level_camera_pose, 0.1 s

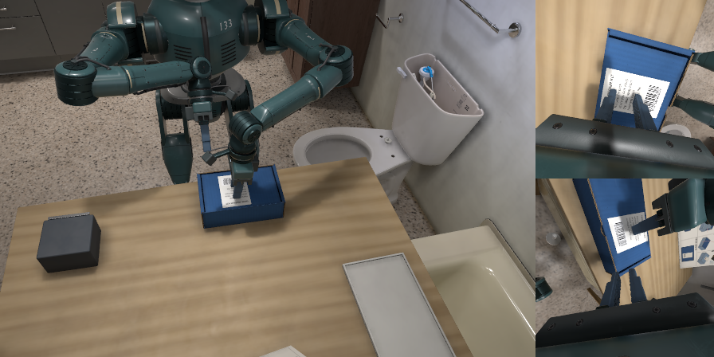R -135 781 785, 13 76 -63, 14 -64 -75, 16. L -51 829 681, -12 99 -6, -20 3 98, 30. Base. Camera 924, 3 75 66, 100 -4 0
R466695446513576437514436425016 L487707420488599494480503598030 B500500500

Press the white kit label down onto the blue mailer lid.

R452695441512582443515442420016 L486705425488599491480506598030
